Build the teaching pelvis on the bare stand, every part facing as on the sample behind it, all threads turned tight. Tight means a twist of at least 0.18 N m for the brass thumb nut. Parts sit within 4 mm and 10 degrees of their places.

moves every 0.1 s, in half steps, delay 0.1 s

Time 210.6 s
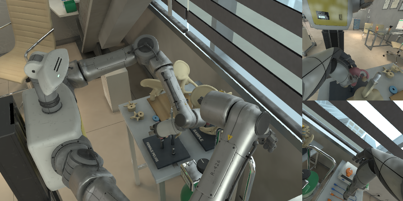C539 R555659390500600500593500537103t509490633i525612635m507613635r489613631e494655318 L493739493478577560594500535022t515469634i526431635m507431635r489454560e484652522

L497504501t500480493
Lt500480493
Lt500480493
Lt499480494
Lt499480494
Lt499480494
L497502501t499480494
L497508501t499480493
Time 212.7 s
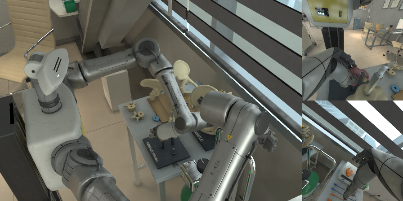C539 R555659390500600500593500537103t509490633i525612635m507613635r489613631e494655318 L493743492478577560594499535024t515471634i526430636m507431635r489454560e485655522

Li500499500m500499500
Lt500501500i500499500m500499500
Lt499504500i500495500m500495500r500500501
Lt499509499i499490499m500491500r500502505
Lt499509500i499490500m500491500r500503507
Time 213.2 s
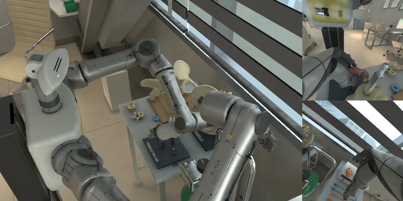C539 R555659390500600500593500537103t509490633i525612635m507613635r489613631e494655318 L493743493478577560594500535035t514476634i526424635m507425635r489454562e485655522

Lt499504500i500495500m500494500r500502507
Li500499500r500501506
hold
Lr500500502
hold
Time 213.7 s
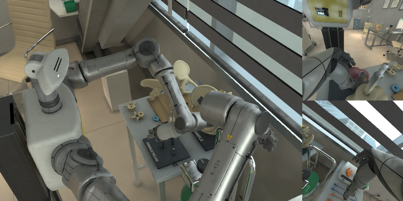C539 R555659390500600500593500537103t509490633i525612635m507613635r489613631e494655318 L493743493478577560594500535045t514480634i526419635m507419635r489457571e485655522

Lr500500501
hold
hold
hold
hold
L501478496
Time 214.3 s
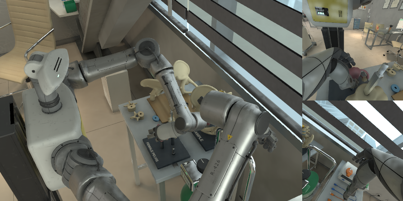C539 R555659390500600500593500537103t509490633i525612635m507613635r489613631e494655318 L493743493478577560594500535045t514480634i526419635m507419635r489457571e485655522

L502454489t500499500i500501500m500501500
L500432490498502499500t500498500e493456493
L491422503499504497500t501491499i500504500m499504499r500500498e486442503
L481414535501506496500t500498500i500502500m500502500r500499500e474434531
L472414570501510496500t500494499i500503499m500503499r500500499e461430558
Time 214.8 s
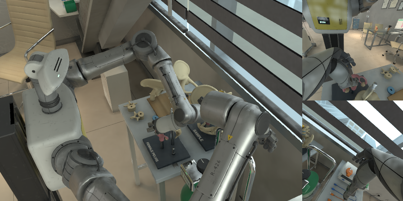C539 R555659389500600500593500537103t509490633i525612635m507613635r489613631e494654318 L492727493482578560595498532037t515474633i526422635m507422635r489457570e481643525

L475428601501514496500t499503501i500499500m500499501r500500501e451436573
L484444617501516496500e447452578
L495460625500520493500i500499501e445466581
L503470628500524490500t500501500e442476582
L506478630500530486500e438464567
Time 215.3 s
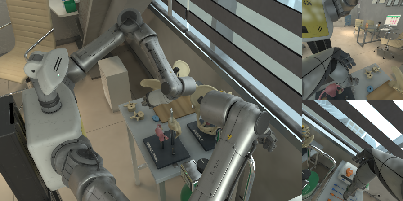C539 R555659390500600500593500537103t509490633i525612635m507613635r489613631e494654318 L490714519494579561598493519040t514477634i526421636m507421636r489457571e470631541

L508484631500534483500e433462561
L510488632498536482500e426476571
L511494633499538480500e417496584
L513500634497542479500e409510588
L513506634497542476500e401520590
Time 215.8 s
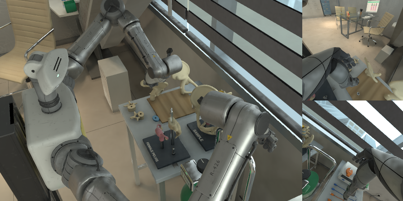C539 R555659390500600500593500537103t509490633i525612635m507613635r489613631e494655318 L495711555528579555596476486040t514477634i526421636m507421636r489457571e446625566

L513510634495542475500e393536590
L516516634497542476500e390548585
L517526632497540476500e394550571
L523536627496538478500
L530546609497536479500
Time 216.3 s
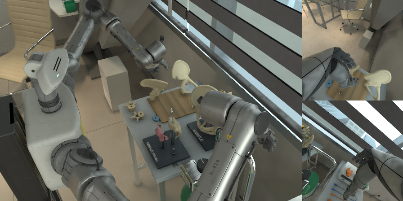C539 R554659390500600500593500537103t509490633i525612635m507613635r489613631e494654318 L502716587559573535579456457040t514477634i526422636m507421636r489457571e419635585

L536554590498532482500
L534546557499524487500
L524532528498516492500
L512516511
L502506504
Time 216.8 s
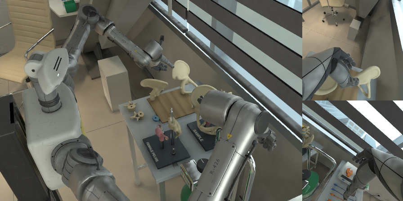C539 R555659390500600500593500537103t509490633i525612635m507613635r489613631e494654318 L510726600571567522566449445040t514477634i526421636m507421636r489457571e414643589

hold
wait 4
L498498499
hold
hold
hold
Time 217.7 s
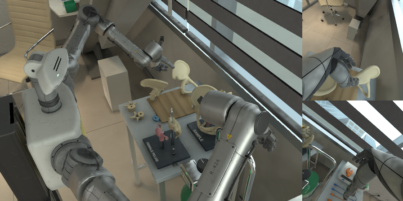C539 R555659390500600500593500537103t509490633i525612635m507613635r489613631e494654318 L510726600571567522565448445040t514477634i526421636m507421636r489457571e414643589

L509508501500502500500
L519518503
L525524505
L526522508
L524522507
L520518506
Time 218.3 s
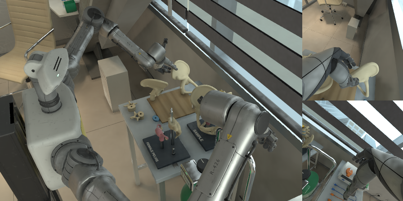C539 R555659390500600500593500537103t509490633i525612635m507613635r489613631e494654318 L516731601571567521565449444040t514477634i526421636m507421636r489457571e421646588

L514514505
L509510504
hold
L500500500
hold
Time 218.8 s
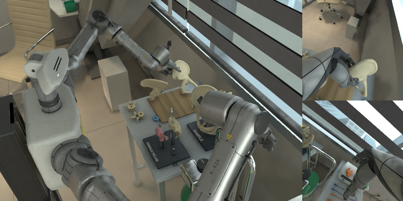C539 R555659390500600500593500537103t509490633i525612635m507613635r489613631e494654318 L519734602571567521565449444040t514477634i526421636m507421636r489457571e424648588

Lt501496500i500504500m500504500
Lt501495500i500506500m500505500
Lt501495500i500506500m500506500
Lt501496500i500506500m500506500
Lt501496500i500506500m500506500
Lt501496500i500506500m500506500
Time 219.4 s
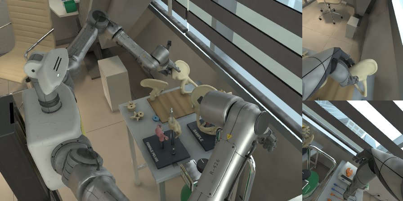C539 R555659390500600500593500537103t509490633i525612635m507613635r489613631e494654318 L519734602571567521565449444025t515471634i526430636m507429636r489457571e424648588

Lt501496500i500506500m500506500
Lt501496500i500506500m500506500
Lt501496500i500507499m500506499
Lt501496500i500507499m500506499
Lt501496500i500501500m500505500
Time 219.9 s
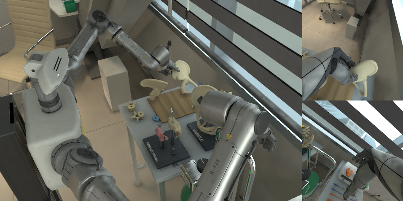C539 R555659390500600500593500537103t509490633i525612635m507613635r489613631e494654318 L519734602571567521565449444009t516465634i526439636m507439635r489457571e424648588

Lt501496500m500504500
L500498500t500496499i499503499m500501499
Lt501489496i498509497m500505497r500500498
Lt502481493i497512496m499509495r500500497
Lt502479492i497512495m499510495r500500497
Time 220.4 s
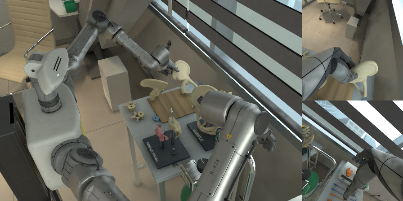C539 R555659390500600500593500537103t509490633i525612635m507613635r489613631e494654318 L519734602571567521565449444004t517461634i525441636m507442635r489456570e424648588

Lt502479492i498513495m499510495r500500497
Lt502479492r500500497
Lt502479492r500500497
Lt502479492i497512495r500500497
Lt502479492r500499497
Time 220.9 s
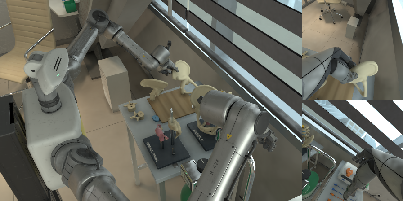C539 R555659390500600500593500537103t509490633i525612635m507613635r489613631e494654318 L519734602571567521565449444003t517461634i527442635m507442635r489456565e424648588

L498490499t502479492r500499497
L498478499t502479492
L498458499t502479492r500499498
L497440498500498500500t502479492
L489430498499484497500t502479492r500498499
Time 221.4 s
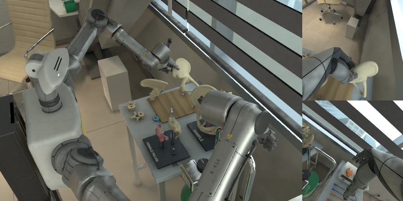C539 R555659390500600500593500537103t509490633i525612635m507613635r489613631e494654318 L519727602571567522565449444003t517461634i527442635m507442635r489455561e422645588

L477428494499462494500t502478492e507464486
L465430491500444493500t502478492
L455430484501436491500t502478492
L446436480500432493500t502479492
L439438476500432493500t502478492
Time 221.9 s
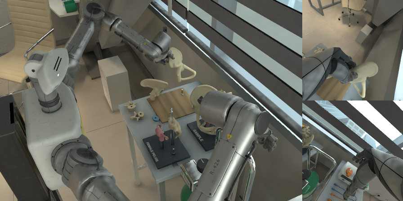C539 R555659390500600500593500537103t509490633i525612635m507613635r489613631e494654318 L510710600558563551580444478003t517461634i527442635m507442635r489453560e422636584

L438442470497430493500t502478492e513466480
L439444466497430493500t502478492e512466479
L440446460496430495500t502479492e512468479
L442450454495430497500t502479491e511472481
L444452448493430496500t502478491e511472481
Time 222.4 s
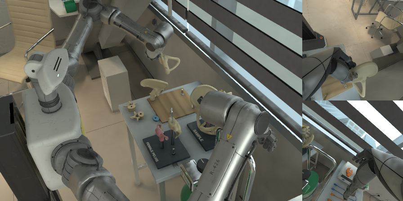C539 R555659390500600500593500537103t509490633i525612635m507613635r489613631e494655318 L493696592523563575575439528003t517461634i527442635m507442635r489453560e423627580

L446454444492430497500t502479492e508472481
L448456438494430498500t502479492e507472483
L452458431493430500500t502479492e507474483
L457462425493430500500t502478492e504476483
L460466420490430500500t502478492e502476482
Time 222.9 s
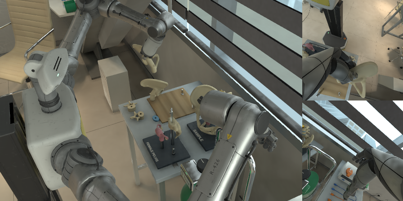C539 R555659390500600500593500537103t509490633i525612635m507613635r489613631e494654318 L481686577484566573548441565003t517461634i527442635m507442635r489453560e422621577

L464470413492430502500t502479492
L471474408491430503500t502479492
L478478401491430503500t502478492
L483482397492430504500t502478492e500480486
L488488388492432504500t502478492e502478482
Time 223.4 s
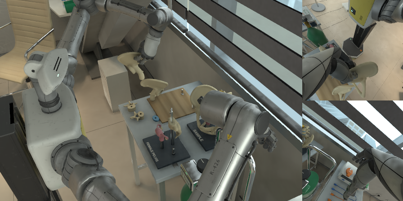C539 R555659390500600500593500537103t509490633i525612635m507613635r489613631e494655318 L472679550443570543498447584003t517461634i527442635m507442635r489453560e421614573

L495494383491434506500t502478491e504480483
L498498407492448504500t502479491e505486486
L499498451496470502500t502479491e504494493
Lt502479492
Lt502479492
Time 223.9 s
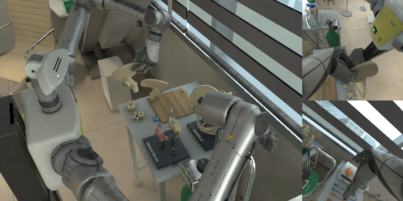C539 R555659389500600500593500537103t509490633i525612635m507613635r489613631e494655318 L471678530431570518470449581003t517461634i527442635m507442635r489453560e420611570

Lt502479492
Lt502478492
Lt502478492
L496500499t502478492
Lt502478492
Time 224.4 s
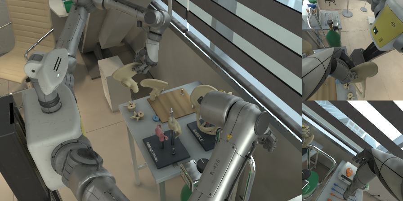C539 R555659390500600500593500537103t509490633i525612635m507613635r489613631e494655318 L471678531431570517469450581003t517461634i527442635m507442635r489453560e420611570

Lt502478492
L496498502t502478492
Lt502478492
L497498493499496502500t502478491
L505502453498480503500t502478491
L514508411497462505500t502479491e522504496
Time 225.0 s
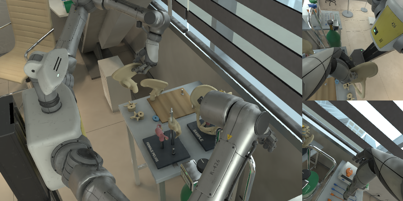C539 R555659390500600500593500537103t509490633i525612635m507613635r489613631e494655318 L471679527429569513465450579003t517461634i527442635m507442635r489453560e421611570

L523512388497454505500t502479492e532524507
L528518384497454505500t502479492e540544515
L535524388498460503500t502479492e554554513
L542530391498464503500t502479492e565552503
L549536395496470502500t502479492e575540485
